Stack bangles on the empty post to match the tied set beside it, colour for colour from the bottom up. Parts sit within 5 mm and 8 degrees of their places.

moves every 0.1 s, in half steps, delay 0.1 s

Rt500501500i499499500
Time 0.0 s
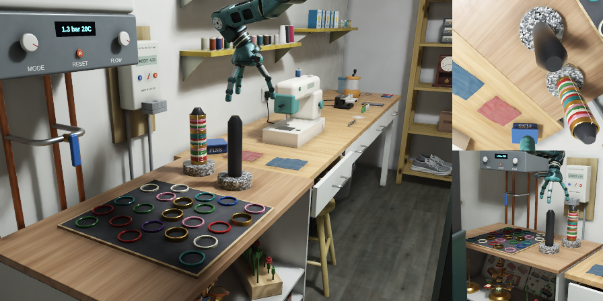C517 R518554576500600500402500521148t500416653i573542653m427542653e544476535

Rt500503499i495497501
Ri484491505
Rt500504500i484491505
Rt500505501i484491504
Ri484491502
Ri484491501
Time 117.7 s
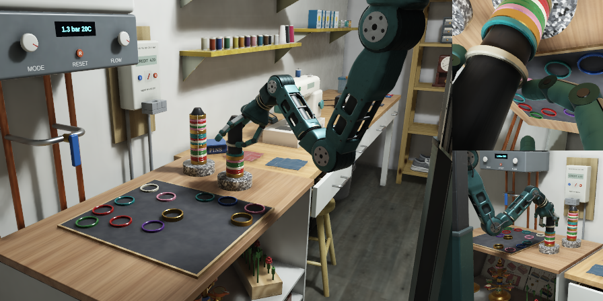C517 R510595565449586497512504401088t500431652i503502646m427542653e572582504

R500528500
R500512500
R500504500
hold
hold
R500502500t500493500i493496497
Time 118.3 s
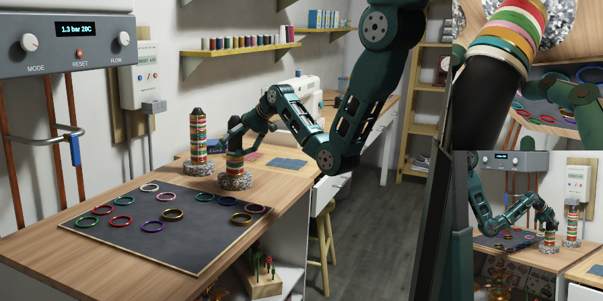C517 R510600565449586498512504401087t500430652i502501645m427542653e574583501

Ri492495497
Rt500492500
Rt500492499i492495497
Rt500493499i494496497
Rt500493499i496498497
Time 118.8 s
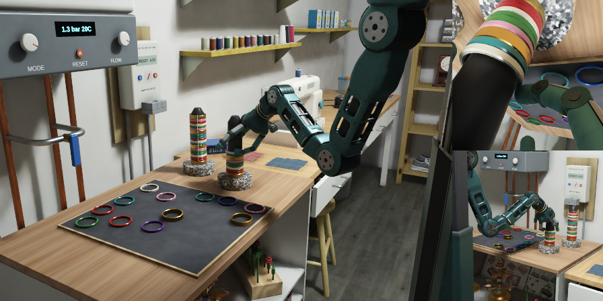C517 R510600565449586497512504401097t500420652i495497644m427542653e574583501

Rt500497499i500500497
Rt500499500i506503501
Ri507504501
Ri508505503
Ri510506505
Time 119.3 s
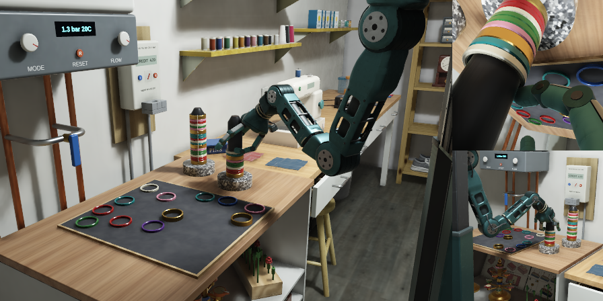C517 R510600565449586498512504401099t500415651i496497641m427542653e574583501

Ri510506507
R502502501i506503506
R516500500i500500503
R533498499499502497500i496498501
R545492483501506498500t500501500i496497500
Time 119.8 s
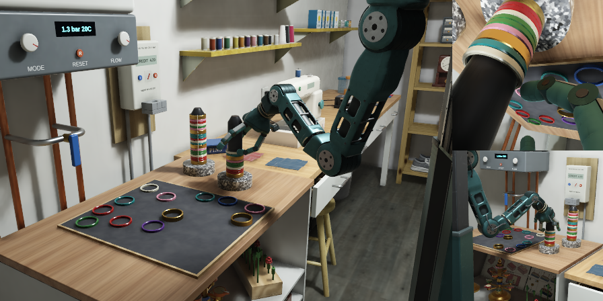C517 R513600565449586498511504401097t500415651i501501646m427542653e574583501

R549486457502508497500t500503501i497498499
R526490425504512493500i499500499
R496498402506514490500t500503501
R466506398505512491500
R446512404504510493500
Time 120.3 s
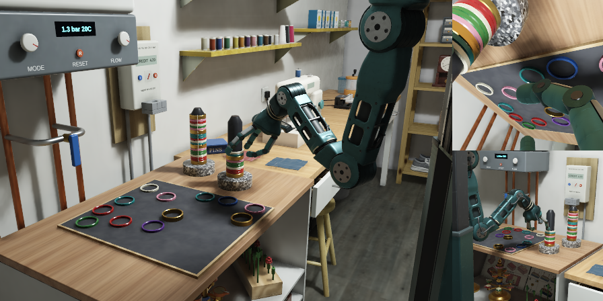C517 R519598548454589506502508400096t500419652i497499644m427542653e580587489

R430516414
R424518421
R419520428
R413522431
R409522438500494500500
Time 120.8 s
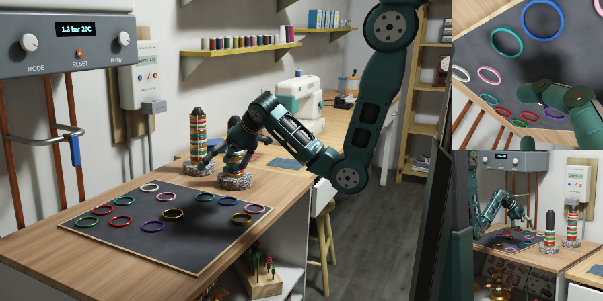C517 R499603527456590509498509400095t500419652i498499644m427542653e577587483

R407522442500492500500
R406524446499492502500
R405524448499492502500
R407524449499490502500
R405524448500490500500
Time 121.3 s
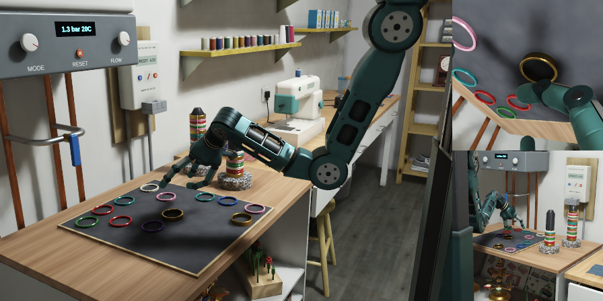C517 R474609511456590506505510401095t500419652i498499644m427542653e563584482

R407526449500490500500
R408526447499490502500
R411530446499490502500
R415532447499492502500
R433534455500494500500
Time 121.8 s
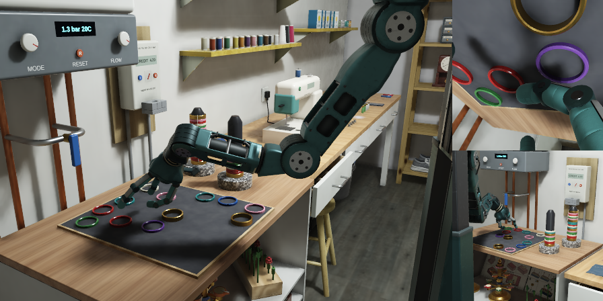C517 R449617497456590502514509401095t500419652i498499644m427542653e544575478

R453532469
R476522486
hold
hold
hold
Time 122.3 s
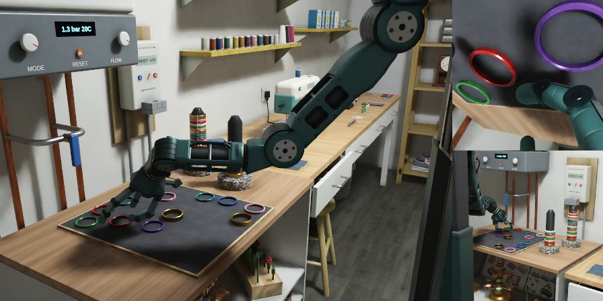C517 R440622491456590501516509402095t500419652i498499644m427542653e534567475

hold
hold
R487502499
R473504495
R465512493
R468524495
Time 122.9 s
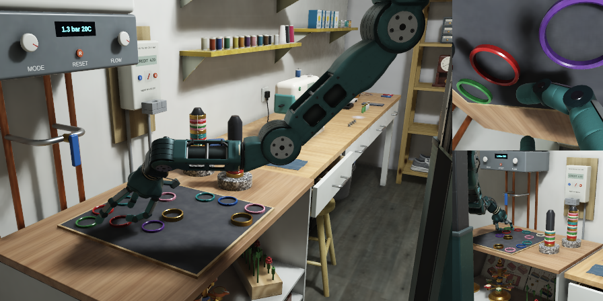C517 R437623491455590501516509402095t500419652i498499644m427542653e531565475

R479526497
R492522498499498502500
R500514500
hold
Rt500499500
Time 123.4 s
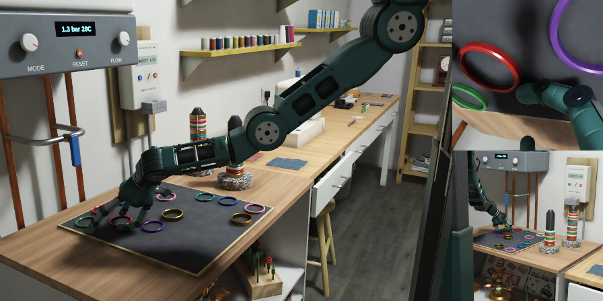C517 R433628490455589501517509402095t500419652i497499644m427542653e524557475

Rt500498499
Rt500511500
hold
Rt500514500i501501500
Rt500516499
Rt500519500
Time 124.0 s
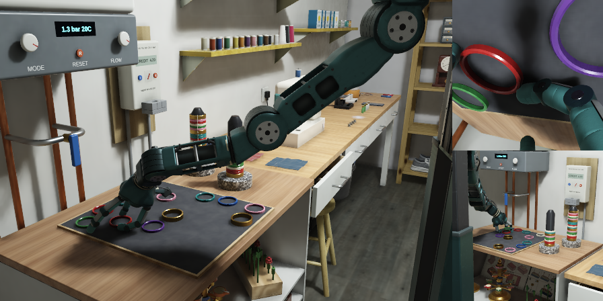C517 R433628490455589501516509402091t500426652i498499644m427542653e524557475

Rt500523500
Rt500524502i497498498
Rt500520503i494497497
Rt500516504i491495495
hold
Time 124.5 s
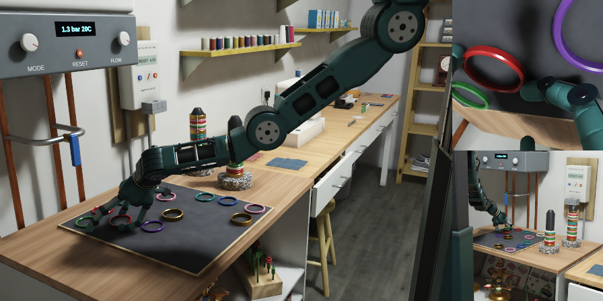C517 R432628490454589501516509402087t500430651i501501646m427542653e524557475

hold
hold
hold
R500498500
R500490500
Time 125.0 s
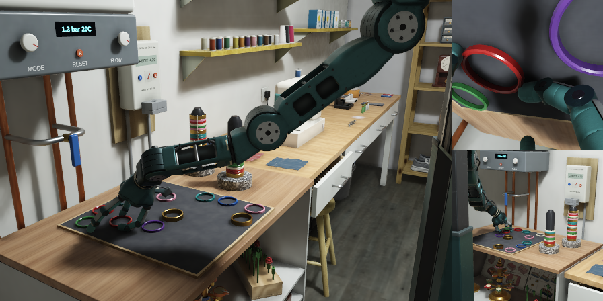C517 R433628490455589501517509402088t500428652i499499645m427542653e524557475

R502470504
R508448510
R525434524497500501500
R542426539
R556430555496500500500
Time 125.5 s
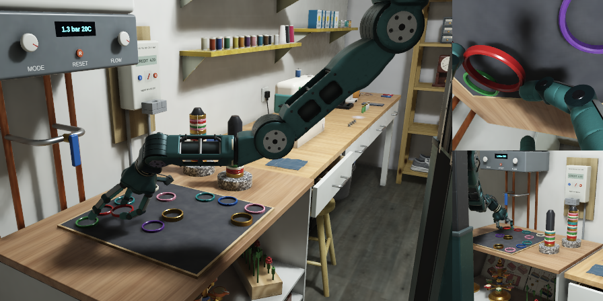C517 R435618492455589500516509402087t500429653i500500647m427542653e530564476

R562434563495500501500
R569440567
R571444568498502499500
R569446567
R569446567500502500500
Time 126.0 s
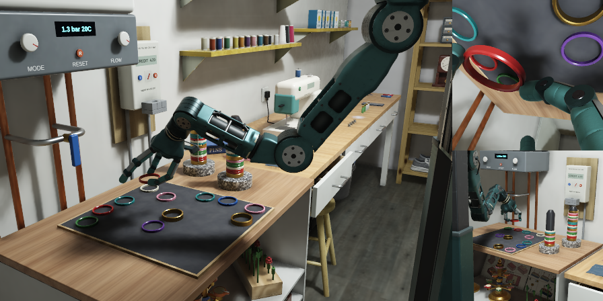C517 R452601509454589498516505401087t500429653i500500647m427542653e543574484

R571446568
R571446568500502500500
R571446568
R569446567500502500500
R570446566500504500500
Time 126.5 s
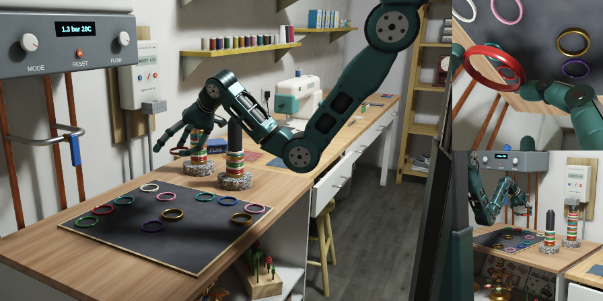C517 R472586527454589498514505401087t500429653i500500647m427542653e550577492

R572448567
R573450569
R573452569501502498500
R574456570
R576462571
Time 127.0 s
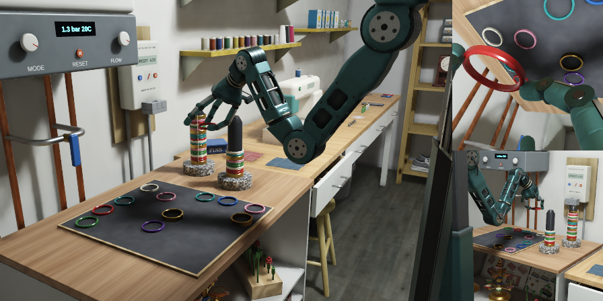C517 R489574543454589499513505401087t500429653i500500647m427542653e553575504

R578472572498502499500
R574482570
R559500557
R540516538
R520516517
